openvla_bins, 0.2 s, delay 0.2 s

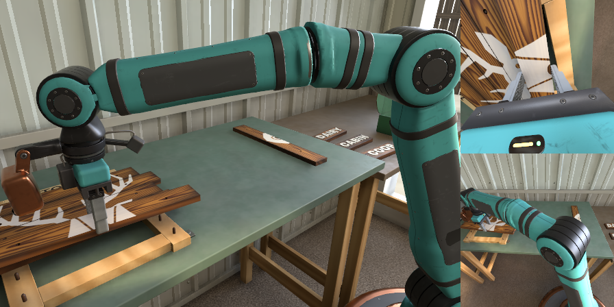R -243 116 603, 0 91 41, 56 34 -76, 54. Camera 1277, 1 -92 -40

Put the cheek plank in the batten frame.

127 131 128 129 127 127 98
